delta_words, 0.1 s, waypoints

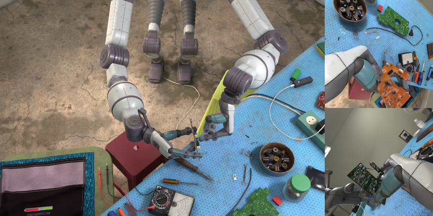R 124 1268 709, 100 -3 9, 8 -16 -98, 72, tips 19 -8 153, 22 117 156, 7 51 138. L 156 1270 736, -83 45 -34, -54 -79 29, 0, tips 30 -54 100, 26 -60 154, 8 -55 93. Camera 1397, 0 83 56, 100 0 0

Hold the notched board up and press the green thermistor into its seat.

R right 0 close 15t503533504i501469501m500501501 L right 1t501498500i500501500m500500500
